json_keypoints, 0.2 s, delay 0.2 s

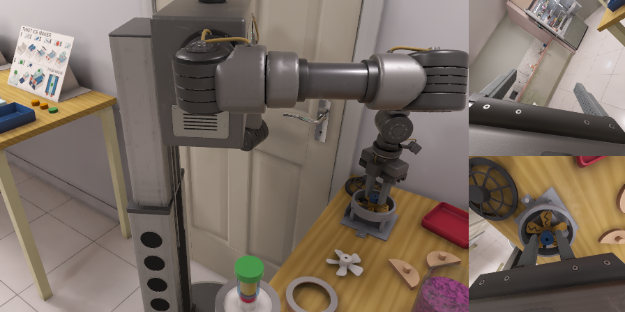R 481 -39 84, 0 0 -100, 58 -81 0, 33. L -279 237 212, -87 -50 -2, -15 30 -94, 110. Base. Camera 168 -881 679, -6 86 -51, 100 8 1
{"right": {"points": [480.9, -38.7, 203.7, 465.4, -16.9, 83.7, 496.3, -60.2, 83.6]}, "left": {"points": [-175.5, 297.2, 214.4, -289.1, 256.7, 150.5, -269.5, 217.4, 272.9]}, "base": [0.0, 0.0, 0.000]}

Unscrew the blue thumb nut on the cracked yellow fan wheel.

{"right": {"points": [480.4, -38.7, 203.9, 489.2, -13.4, 83.9, 471.7, -63.7, 83.9]}, "left": {"points": [-175.8, 297.3, 214.3, -289.5, 256.9, 150.5, -269.8, 217.6, 272.9]}, "base": [0.2, 0.0, 0.000]}
